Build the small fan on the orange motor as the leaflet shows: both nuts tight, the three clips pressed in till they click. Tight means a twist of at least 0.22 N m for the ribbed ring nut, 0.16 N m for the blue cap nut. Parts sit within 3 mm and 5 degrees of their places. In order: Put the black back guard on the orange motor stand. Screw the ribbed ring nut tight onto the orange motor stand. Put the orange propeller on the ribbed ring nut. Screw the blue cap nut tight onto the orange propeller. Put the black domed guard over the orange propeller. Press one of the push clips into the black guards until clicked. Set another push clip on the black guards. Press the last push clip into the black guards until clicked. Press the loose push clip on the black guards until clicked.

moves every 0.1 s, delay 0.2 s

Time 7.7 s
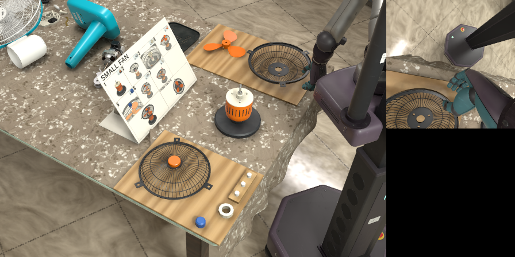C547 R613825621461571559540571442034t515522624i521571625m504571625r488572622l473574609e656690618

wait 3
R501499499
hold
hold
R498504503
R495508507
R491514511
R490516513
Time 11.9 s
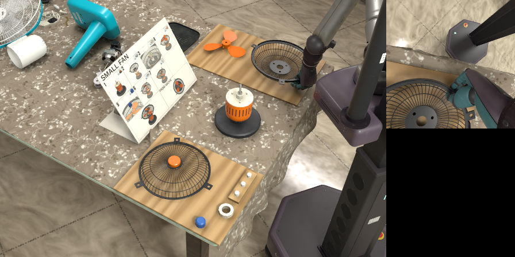C547 R607835630461571559540571441000t515542623i516554625m503554624r488548621l472551609e649699624

R501474500e499472486
R501472500e497470484
R501476500
R500484499
R501491499
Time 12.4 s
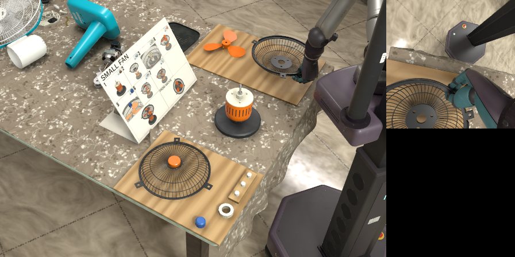C547 R607826630460571558539571441000t517541624i521554626m504553624r487548621l473550609e649690619

hold
hold
hold
R500492500501495500500t501529485
R499484501502490500500
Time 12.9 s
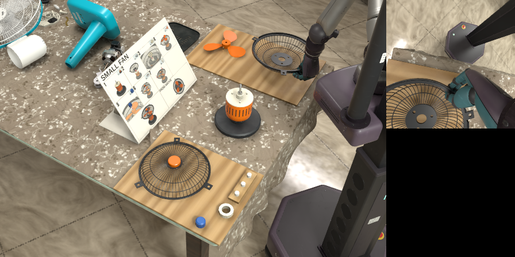C547 R608823630460571558539571441000t517541624i521554626m504553624r487548621l473550609e648685616

R498475501502483500500
R497471502502480500500e508474479
R496467503502477500500r500500501e522478479
R495466505502477500500
R494466507502476500500
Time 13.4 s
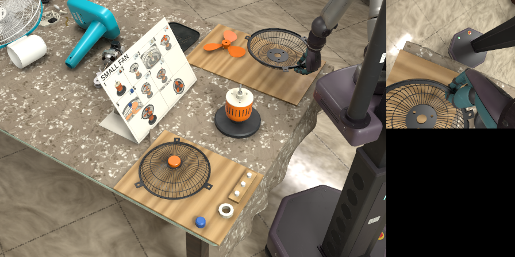C547 R606814630449570550551571452000t516541624i521553626m504553624r487548621l473550609e648678610

R492467507502476500500t501529485r501498499
R490468507502476500500
R489469506502477500500
R488472505502477500500
R488474504502476500500
